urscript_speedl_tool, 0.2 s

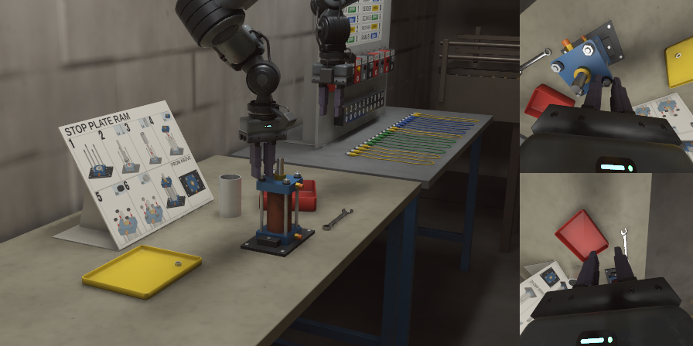R 187 310 1748, 0 100 0, 89 0 -46, 30. L 9 395 1458, 0 100 0, -90 0 -44, 20. Base. Camera 564, 0 26 96, 100 -1 0

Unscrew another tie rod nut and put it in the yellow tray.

speedl(in_tool([0.000, 0.000, 0.000, 0.00, 0.00, 0.00]), a=5) # right
rq_move(174) # right
speedl(in_tool([0.001, -0.001, 0.002, 0.01, 0.00, 2.27]), a=5) # left
rq_move(200) # left
set_base([0.000, 0.000, 0.00])
